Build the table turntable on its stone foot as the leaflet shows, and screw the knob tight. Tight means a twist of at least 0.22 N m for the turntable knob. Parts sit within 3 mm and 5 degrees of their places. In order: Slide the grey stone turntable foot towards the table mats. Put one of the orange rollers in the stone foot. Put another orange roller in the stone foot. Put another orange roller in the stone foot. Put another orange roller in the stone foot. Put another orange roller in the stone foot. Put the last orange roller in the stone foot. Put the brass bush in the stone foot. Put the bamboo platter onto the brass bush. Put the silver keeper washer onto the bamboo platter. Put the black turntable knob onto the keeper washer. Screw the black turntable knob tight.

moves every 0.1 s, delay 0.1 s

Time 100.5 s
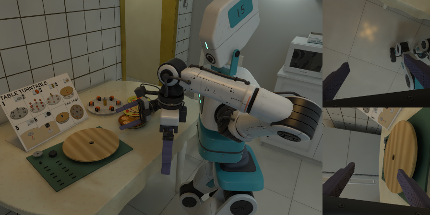C528 R451673534416515448513599508100e558647622 L508624402500600500507500600128e576569370

L500500499
hold
hold
hold
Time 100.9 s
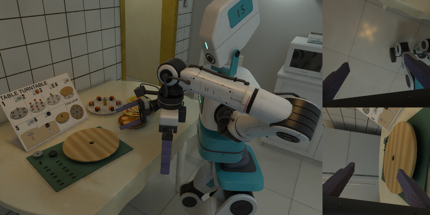C528 R450673534416515448513599508100e559648622 L508624401500600500507500600128e576570370

hold
R500503500
R500507501
R500516501
R500525501
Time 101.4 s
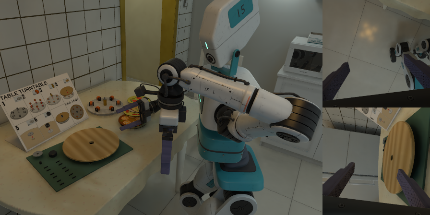C528 R450675534416515448513599508100e559649621 L508624401500600500507500600128e576570370

R500528500
R500526500
R499518500
R497509498
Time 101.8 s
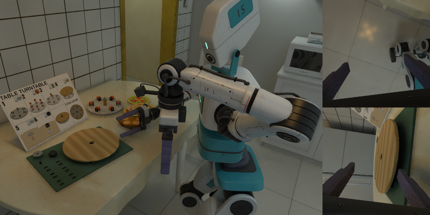C528 R450687534416516448513599508100e564659616 L508624401500600500507500600128e576570370

R491503494
R485500491
R480500489
R479500487
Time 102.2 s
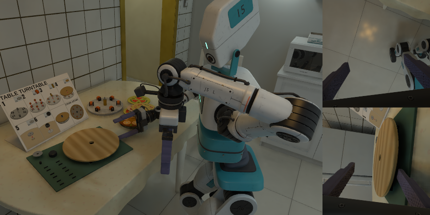C528 R446688531416515448513599508100e561662613 L508624401500600500507500600128e576570370

R482500489
R486500492
R492500495
R497499497
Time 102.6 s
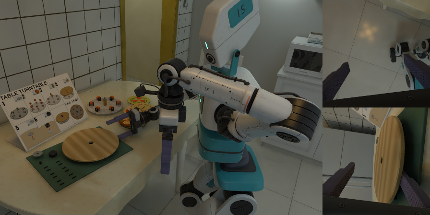C528 R438688527416515448513599508100e552662610 L508624401500600500507500600128e576570370

R499499500
hold
R500500501500501500460
R500500500500501500460
R500500499500500500460
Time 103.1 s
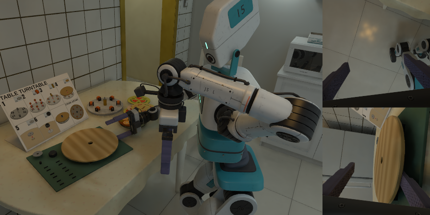C528 R438688527416515449513599508100e550662610 L508624401500600500507500600128e576570370

hold
R500500500500500500460
R500500500500500500460
R500500500500500500460
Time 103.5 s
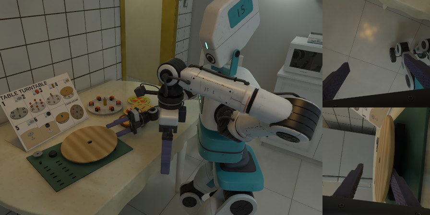C528 R438688527416515449513599508061e550662609 L508624401500600500507500600128e576570370

R500499500500500500460
R500499500500500500475
hold
R500497500
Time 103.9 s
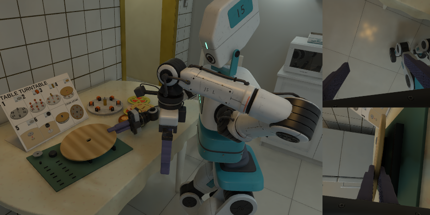C528 R438689527416516449514599508011e550662610 L508624401500600500507500600128e576570370

hold
hold
hold
hold
